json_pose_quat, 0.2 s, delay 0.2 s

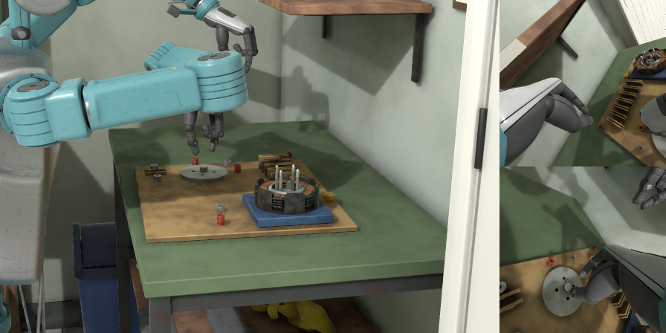R 515 -20 77, 0 0 -100, 97 23 0, 14, tips 15 26 124, 15 68 126, 6 43 74. L 622 26 236, 13 -12 -98, -73 66 -18, 1, tips 16 -35 124, 16 -59 125, 7 -43 74. Base. Camera -153 -1614 561, 42 86 -29, 90 -44 1
{"right": {"position": [0.515, -0.020, 0.077], "rotation": [0.001, -0.620, -0.784, 0.000], "gripper": 0.014, "thumb": [0.015, 0.026, 0.124], "index": [0.015, 0.068, 0.126], "middle": [0.006, 0.043, 0.074]}, "left": {"position": [0.622, 0.026, 0.236], "rotation": [0.036, -0.407, 0.909, -0.080], "gripper": 0.001, "thumb": [0.016, -0.035, 0.124], "index": [0.016, -0.059, 0.125], "middle": [0.007, -0.043, 0.074]}, "base": [0.000, 0.000, 0.000]}

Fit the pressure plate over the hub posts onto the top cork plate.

{"right": {"position": [0.514, -0.020, 0.041], "rotation": [0.001, -0.620, -0.785, 0.000], "index": [0.015, 0.067, 0.125]}, "left": {"rotation": [0.036, -0.408, 0.909, -0.079], "thumb": [0.016, -0.034, 0.124]}}
